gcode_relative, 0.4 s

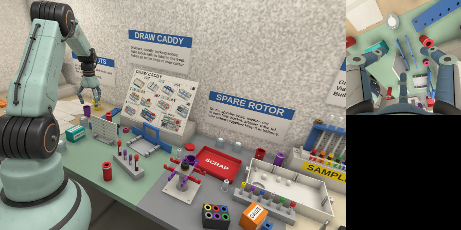R 456 300 1029, 0 0 -100, 63 -77 0, 83, tips 0 -50 146, 43 25 147, -43 25 146. Base. Camera -230 -529 1474, 81 38 -44, 46 -88 8

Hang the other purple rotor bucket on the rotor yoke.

G91 G1 X0.0 Y0.0 Z0.0 A0.0 B0.0 C0.0 S83.6
M100 (base) 0.0 64.2 -0.2
